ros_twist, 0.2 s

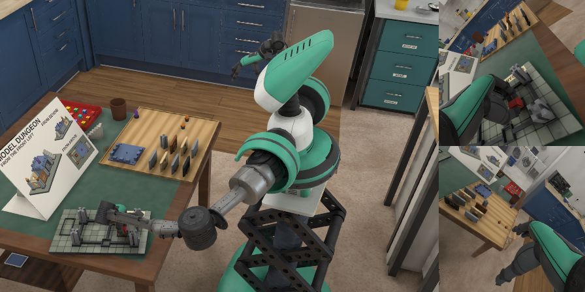R 336 -341 316, 1 0 -100, 98 20 1, 96, tips 15 -12 123, 21 106 124, 4 106 125, -13 107 122, -28 104 102. L 497 400 47, 1 0 -100, -43 90 -1, 15, tips 15 -31 124, 24 -61 125, 7 -62 126, -10 -43 56, -22 -42 51. Base. Camera -204 1206 1255, 30 -72 -62, -91 -42 4

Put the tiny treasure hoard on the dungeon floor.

right_twist: {linear: {x: 0.000, y: 0.000, z: 0.000}, angular: {x: 0.00, y: 0.00, z: 0.00}}
right_gripper: {position: 0.096}
right_thumb: {thumb_x: 0.000, thumb_y: 0.000, thumb_z: 0.000}
right_index: {index_x: 0.000, index_y: 0.000, index_z: 0.000}
right_middle: {middle_x: 0.000, middle_y: 0.000, middle_z: 0.000}
right_ring: {ring_x: 0.000, ring_y: 0.000, ring_z: 0.000}
right_little: {little_x: 0.000, little_y: 0.000, little_z: 0.000}
left_twist: {linear: {x: 0.008, y: -0.006, z: -0.027}, angular: {x: 0.06, y: 0.00, z: 0.09}}
left_gripper: {position: 0.000}
left_thumb: {thumb_x: 0.000, thumb_y: 0.000, thumb_z: 0.000}
left_index: {index_x: 0.000, index_y: 0.000, index_z: 0.000}
left_middle: {middle_x: 0.000, middle_y: 0.000, middle_z: 0.000}
left_ring: {ring_x: 0.000, ring_y: 0.000, ring_z: 0.000}
left_little: {little_x: 0.000, little_y: 0.000, little_z: 0.000}
cmd_vel: {linear: {x: 0.000, y: 0.000}, angular: {z: 0.00}}
